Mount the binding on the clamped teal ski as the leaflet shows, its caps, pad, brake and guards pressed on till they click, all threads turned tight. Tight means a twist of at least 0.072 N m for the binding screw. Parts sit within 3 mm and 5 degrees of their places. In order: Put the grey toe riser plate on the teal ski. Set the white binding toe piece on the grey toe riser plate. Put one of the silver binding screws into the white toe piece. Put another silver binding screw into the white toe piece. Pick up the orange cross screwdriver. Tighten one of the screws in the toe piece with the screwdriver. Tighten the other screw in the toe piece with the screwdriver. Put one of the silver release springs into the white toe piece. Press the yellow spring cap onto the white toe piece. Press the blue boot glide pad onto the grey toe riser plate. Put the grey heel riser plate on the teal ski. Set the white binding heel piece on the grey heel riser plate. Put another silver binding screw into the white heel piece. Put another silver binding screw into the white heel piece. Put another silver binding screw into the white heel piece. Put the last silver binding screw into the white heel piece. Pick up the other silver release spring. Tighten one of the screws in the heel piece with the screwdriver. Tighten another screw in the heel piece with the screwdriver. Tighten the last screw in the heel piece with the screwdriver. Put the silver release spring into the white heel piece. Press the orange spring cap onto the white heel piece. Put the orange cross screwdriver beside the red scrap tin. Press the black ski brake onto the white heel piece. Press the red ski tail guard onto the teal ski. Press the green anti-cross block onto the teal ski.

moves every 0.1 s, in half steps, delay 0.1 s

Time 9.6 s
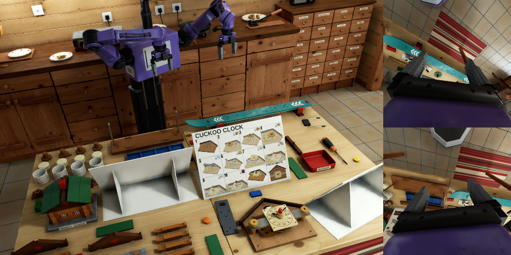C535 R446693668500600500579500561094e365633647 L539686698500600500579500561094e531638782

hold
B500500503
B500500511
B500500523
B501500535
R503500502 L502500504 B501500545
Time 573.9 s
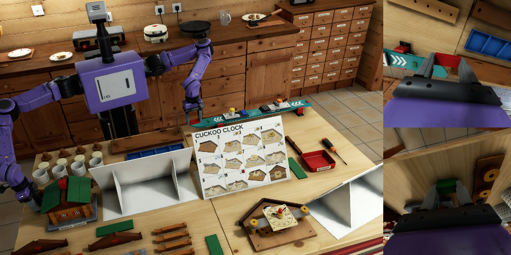C535 R312766495520598505476500597043e273682566 L487737604500600500406500466057e506666683

R500390500 L487404435
R499376502 L481390426
R500366500 L479382419
R503364502502498501500 L479382419
R516368515500488500500 L481392426
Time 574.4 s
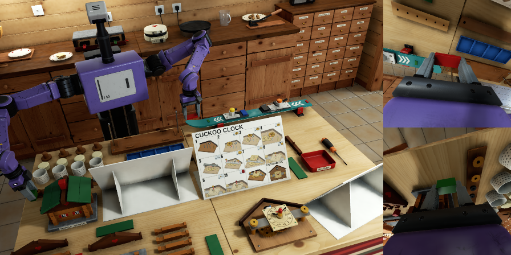C535 R312743495521598505476500597043e270678570 L484717590500600501406500466057e500647669

R533382533500478500500 L484410438
R558410556500464500500 L490440460
R578440576502456501500
R592468590502452501500e496504502
R600484596503450500500 Le506506499
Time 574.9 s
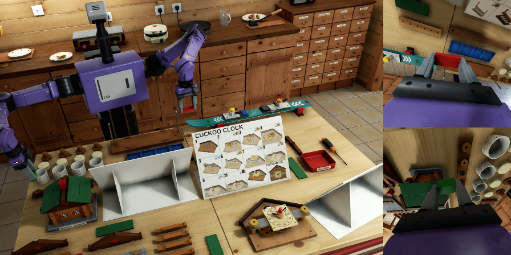C535 R319724502519598508460501592043e269676571 L482702580500600500406500466057e496640662

R602494597501450498500
R601498599501448498500 L500500500
R599502598501448498500
R599506598501448498500
R596520595503448500500
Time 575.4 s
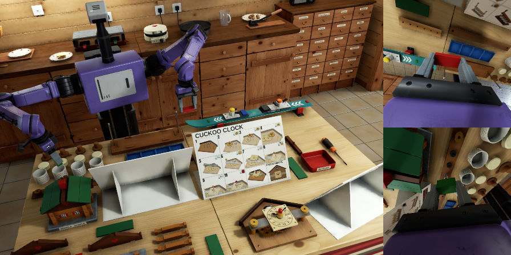C535 R342722524514598514428500569043e271675569 L482702580500600500406500466057e496640662

R589536588501450498500
R566558565501460498500
R540568540501472498500
R518554519
hold
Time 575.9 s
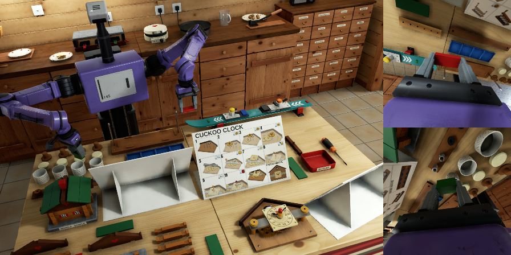C535 R356730537509598518411500547043e275674564 L482702580500600500406500466057e496640662

R500512503500498500500
hold
hold
hold
B500500498
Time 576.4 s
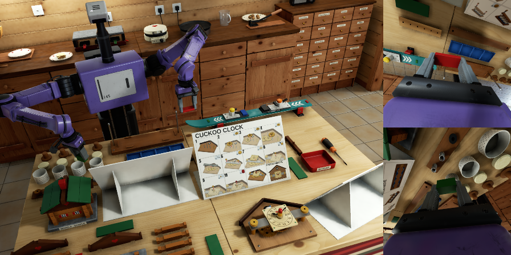C535 R357734538509598519410500544043e276675564 L482702580500600500406500466057e496640662

B499500494
B498500487
B497500479
L497498500 B496500471
B495500465
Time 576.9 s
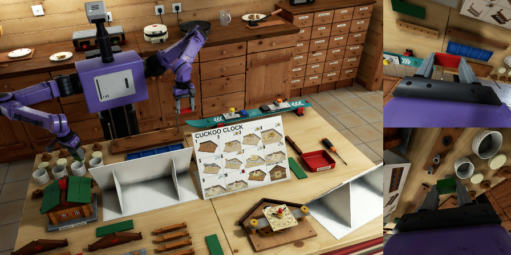C535 R351734540510598518412500548043e272675568 L478702576500600500404500471057e496640659

B494500459
L498500499 B493500453
R499498502 B492500447
B491500441
B491501436
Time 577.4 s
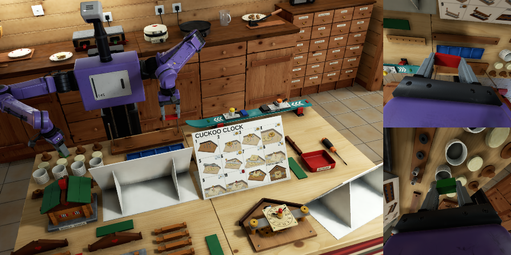C535 R329734549513598517422500562043e258675589 L460702562500600500401500488057e493640642

B490501432
R497500500 B489501429
R499500502 B489501425
L499498502 B489501422
L497498500500502500500 B488501419
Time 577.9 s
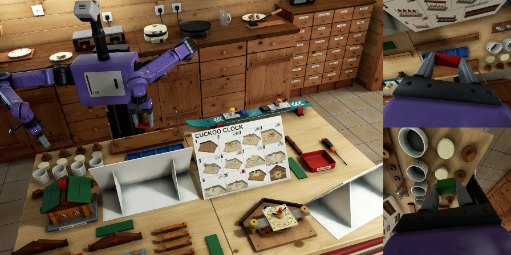C535 R299734571517598512442500581043e242675627 L429702548500600500401500515057e483640617

B488501418
B488501416
L502500501 B488501416
B487501416
B487501417
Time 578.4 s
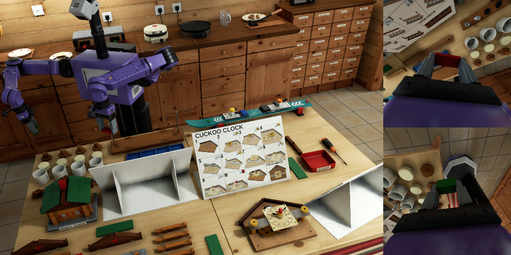C535 R274734604520598507470500595043e236675675 L390702542500600500411500546057e462640591

B488501418
B489501420
B489501423
B489501426
B489501429
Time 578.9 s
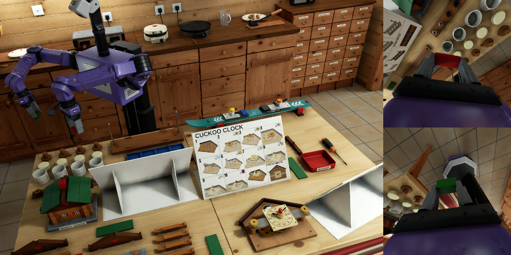C535 R260734647521598500502500600043e249675731 L349702550500600500431500572057e430640571

B490501433
B491501438
B492501443
B493501449
L501500498 B493501455
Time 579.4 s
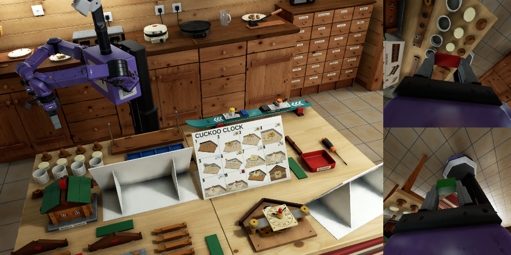C535 R258734675520598495523500597043e264675757 L325702562500600500447500585057e411640566

B494501461
R501498498 B495501467
B497501473
R500500497 L501500498 B497501480
L502500497500498500500 B498501488
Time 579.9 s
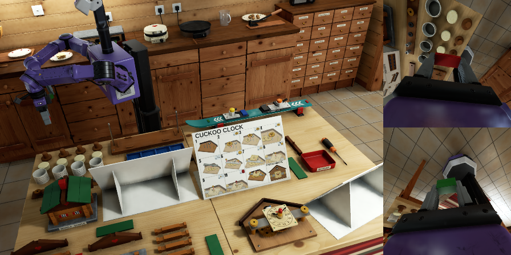C535 R260734692520598493536500593043e278675774 L313702572500600500459500591057e397640564

R500500497 B499501495
B497501499
B491501500
B483501501
B476500502
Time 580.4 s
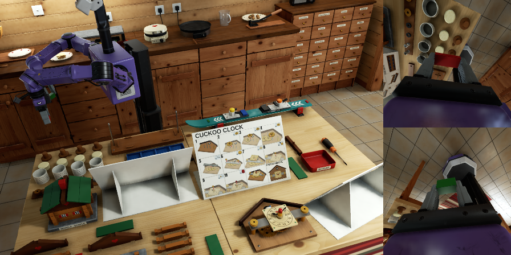C535 R262734696520598493538499593043e282675778 L312702574501600500460500592057e396640565

L506496505 B469500505
B462500505
B455500504
B450500504
B445500504
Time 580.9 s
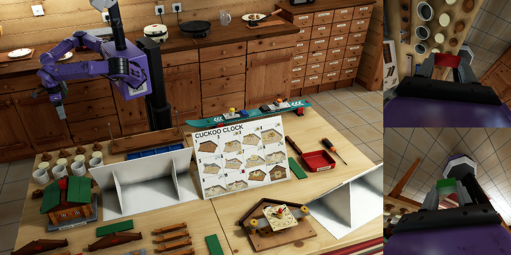C535 R280734706520598492538500593043e298675787 L330702584501600500460500592057e411640574

R503498502 B441499504
B437499503
B433499502
B431499500
B429499500
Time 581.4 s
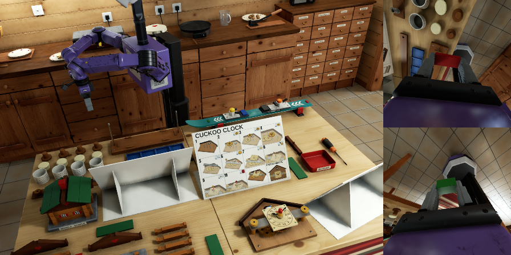C535 R309734722520598492538500593043e326675802 L360702600500600500460500592057e440640590

B428499500
B427499499
B428499499
B430500498
B432500499
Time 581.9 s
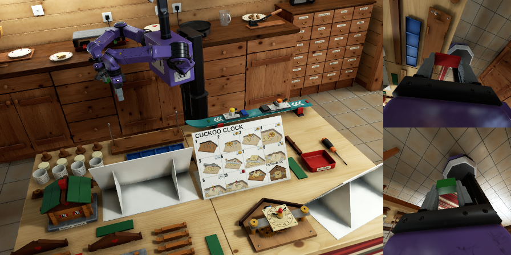C535 R345733741519598492537500593043e362675823 L395701620500600500460500592057e477640609

B435500499
B439500499
B443500498
B448500499
B453500499
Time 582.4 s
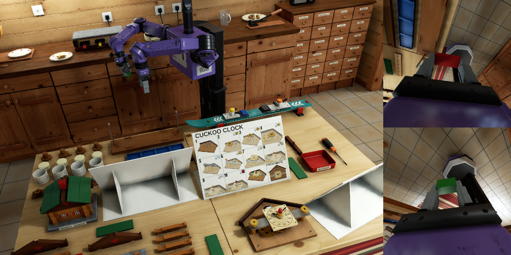C535 R375733758519598492538500593043e391675839 L425702636500600500460500592057e505640626

B459500499
B466500500
B472500500
B478500501
B486500501
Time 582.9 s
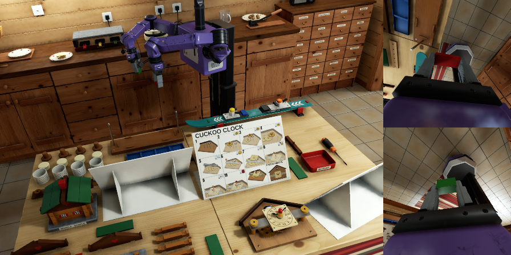C535 R391733770519598491538501593043e409674848 L441700648500600499460501592057e522640635

B494500500
B499500502
B501500507
B501500514
B501500522
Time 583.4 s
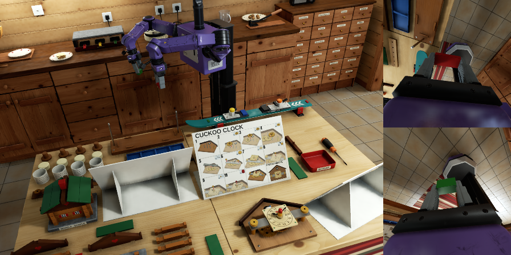C535 R392734767520598492536500593043e410674847 L444702646500600500459500591057e530643636

B501500529
B501500535
R499502494 L502504494 B501500541
R504500495 B501500547
B501500553
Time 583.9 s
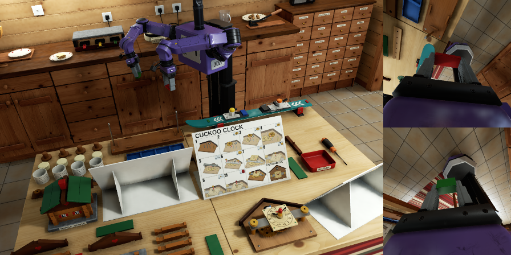C535 R392734751521598495524500597043e400673834 L459702637501600500447500585057e543643638

R502502494500498500500 B501500558
L502502497 B502500563
B502500567
B502500571
B502500574
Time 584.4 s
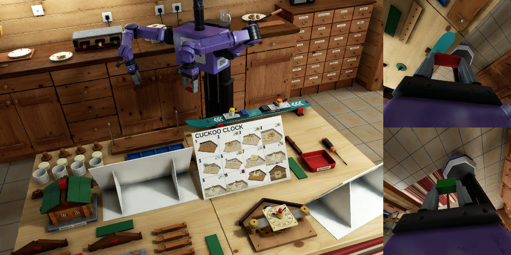C535 R397734722521598500500500600043e386673806 L488702627500600500429500571057e569643648

B502500578
B502500580
B502500582
L504502498 B502500584
B502500585
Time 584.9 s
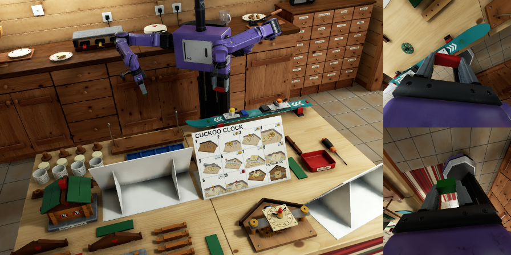C535 R412734688520598506471500596043e377673766 L528702625500600500411500546057e599643668

B502500585
B502500585
B502500584
B502500582
B502501580
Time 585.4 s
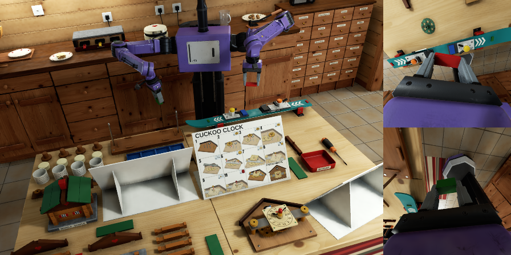C535 R439734660517598512442500581043e381673722 L569702636500600500401500516057e623643699

B501501580
B501501577
B502501572
B502500567
B502500562
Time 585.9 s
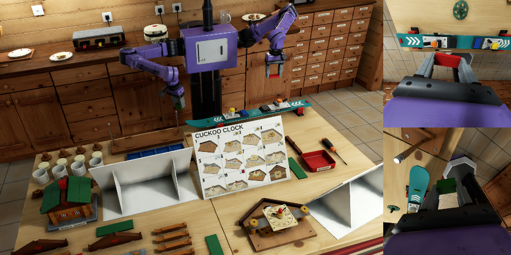C535 R469734642513598517421500562043e396674685 L600701656501600500401501488057e632641728

B501500558
B501500554
L496502495 B501500548
B501500541
R496504495 B501500535
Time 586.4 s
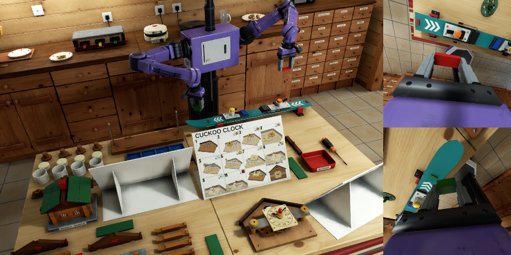C535 R494734635509598519410500544043e414674661 L620702676500600500405500468057e635641753

R501502498 B501500529
B500500523
L502502497 B500500516
R497502498500502500500 L498500493 B500500509
L498500493
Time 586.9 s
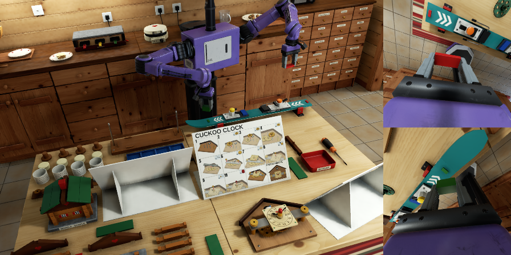C535 R505734634507598519407500536043e425674651 L627702686500600500409500459057e635641766

hold
hold
hold
L520532490500476500500
L538564483500452500500
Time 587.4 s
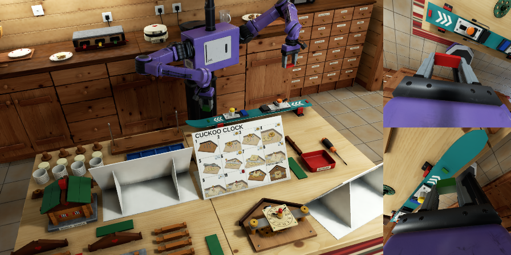C535 R505734634508598519407500537043e425674651 L627702685500600500409500459057e635640765

L555594477500430500500
L566608472500420500500
L572614471500412500500
L572616471498410499500
L573618473500410497500e509526469
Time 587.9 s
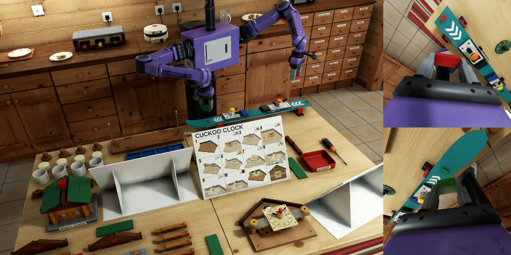C535 R505734634508598519407500537043e425674651 L638721681499600501441500419057e636643759

L572618471500410497500
L575618471498408499500
L572616471498410499500
L562606477498422499500
L549590482500436497500
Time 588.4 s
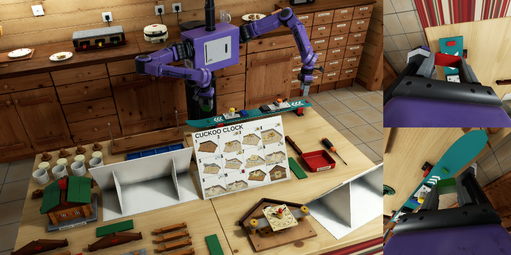C535 R505734634508598519407500537043e425674651 L652745676499600500502500400057e637652747

L532560487500458497500
L517532490
hold
hold
hold
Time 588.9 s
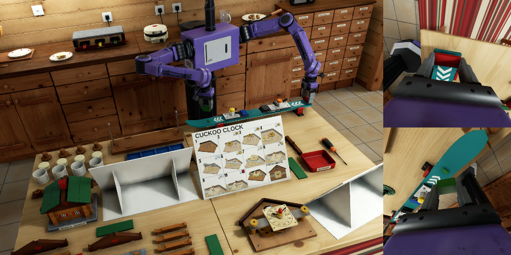C535 R505734634508598519407500537043e425674651 L657754674501600500525500403057e636657740

hold
hold
L504504495
L505506494
hold
L504506495
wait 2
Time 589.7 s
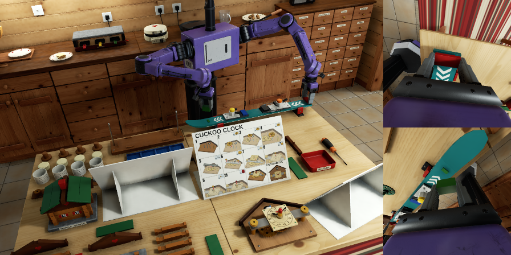C535 R505734634508598519407500537043e425674651 L657754674500600500525500403057e636658739

hold
L502506497
L502508497
L502510497501500498500
L502512497
L502514497
L502516497
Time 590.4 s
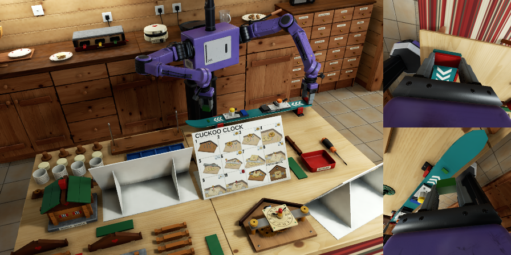C535 R505733634508598519407500537043e425674651 L657755674501600500525500403057e636658739

L502518497
L505516496
L504506495
hold
hold
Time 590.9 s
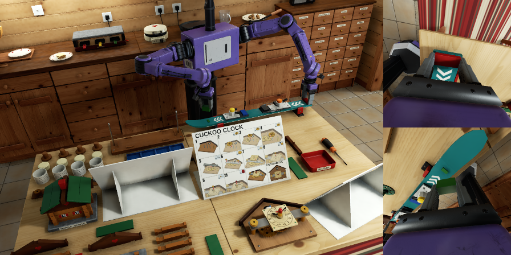C535 R505733634508598519407500537043e425674651 L657756674501600500525500403057e636659739

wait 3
L505514496
L505522496
L505528496
L505532496
L505534496
